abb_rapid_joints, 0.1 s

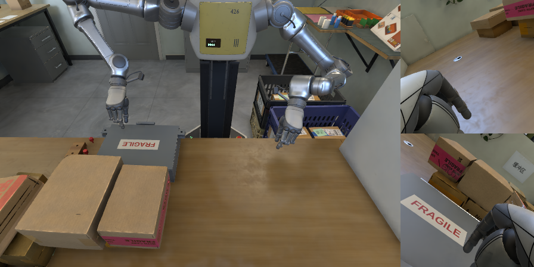R joints 60 103 -111 135 -14 -38 114, 465 -411 130, 16 0 -99, 99 -1 16, 15, tips 15 28 134, 17 72 135, 7 47 80, -11 43 72. L joints 13 54 -19 123 -141 62 -139, 527 213 94, 13 -23 -96, -98 12 -16, 16, tips 15 -28 134, 16 -73 136, 7 -47 80, -11 -43 72. Torso joints 697. Base. Camera 1099 -71 682, -72 -3 -69, -3 100 -1
T_ROB_R: MoveAbsJ [60.1,103.1,-111.0,134.6,-14.0,-38.3,114.1], vmax, fine, tool0;
T_ROB_R: g_MoveTo 15.2;
T_ROB_R: Set_thumb [14.9,28.5,134.3];
T_ROB_R: Set_index [16.7,72.5,135.0];
T_ROB_R: Set_middle [7.0,47.2,80.4];
T_ROB_R: Set_ring [-10.7,43.4,71.6];
T_ROB_L: MoveAbsJ [13.5,53.5,-18.8,123.2,-140.6,62.0,-138.7], vmax, fine, tool0;
T_ROB_L: g_MoveTo 16.0;
T_ROB_L: Set_thumb [14.9,-28.0,133.9];
T_ROB_L: Set_index [16.5,-73.2,135.5];
T_ROB_L: Set_middle [6.8,-47.2,80.2];
T_ROB_L: Set_ring [-10.7,-43.2,71.5];
Set_torso [697.4];
Set_base [0.0,0.0,0.0];

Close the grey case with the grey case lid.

T_ROB_R: MoveAbsJ [64.1,101.5,-111.7,133.3,0.3,-36.5,104.0], vmax, fine, tool0;
T_ROB_R: Set_thumb [15.1,28.3,134.3];
T_ROB_R: Set_index [16.6,72.7,135.0];
T_ROB_R: Set_middle [7.0,47.1,80.4];
T_ROB_R: Set_ring [-10.7,43.4,71.7];
T_ROB_L: g_MoveTo 16.1;
T_ROB_L: Set_thumb [15.2,-28.4,134.0];
T_ROB_L: Set_index [16.1,-72.8,135.5];
T_ROB_L: Set_middle [6.8,-47.2,80.1];
T_ROB_L: Set_ring [-10.7,-43.0,70.8];
Set_base [0.0,0.1,0.0];
